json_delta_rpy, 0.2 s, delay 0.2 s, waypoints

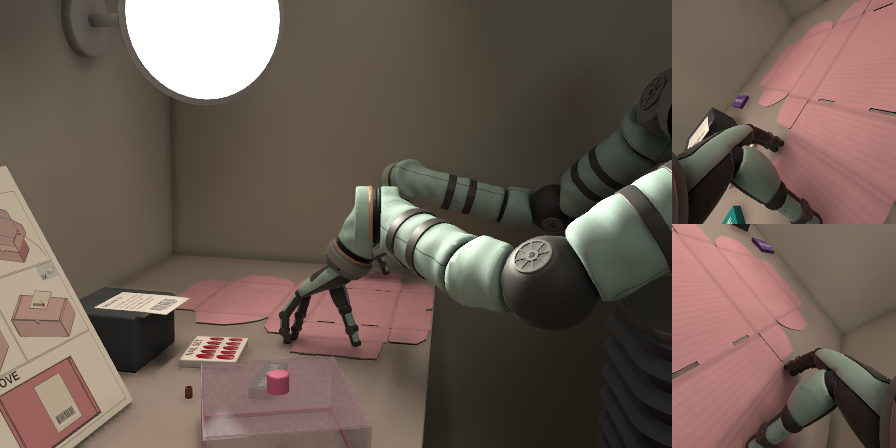R 584 -400 796, -9 -1 -100, 99 9 -9, 81, tips 13 -11 103, 18 90 104, 3 92 105. L 585 -3 797, -9 3 -100, -96 26 10, 81, tips 13 11 103, 18 -89 104, 3 -92 105. Base. Camera 424 884 1120, 16 -97 -17, -99 -17 3

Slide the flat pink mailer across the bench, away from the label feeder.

{"right": {"position": {"x": -54.2, "y": 35.2, "z": -0.6}, "rotation": {"roll": 0.3, "pitch": 0.5, "yaw": 0.1}, "thumb": {"thumb_x": -0.1, "thumb_y": 0.3, "thumb_z": 0.1}, "index": {"index_x": 0.1, "index_y": -0.6, "index_z": 0.2}, "middle": {"middle_x": 0.2, "middle_y": -2.8, "middle_z": 0.7}}, "left": {"position": {"x": -54.7, "y": 35.6, "z": -0.3}, "rotation": {"roll": 0.0, "pitch": 0.3, "yaw": 0.1}, "thumb": {"thumb_x": 0.0, "thumb_y": 0.0, "thumb_z": 0.4}, "index": {"index_x": 0.0, "index_y": 0.6, "index_z": 0.3}, "middle": {"middle_x": 0.0, "middle_y": 2.2, "middle_z": 0.2}}, "base": {"forward": -0.1, "left": 0.0, "turn_left": 0.0}}
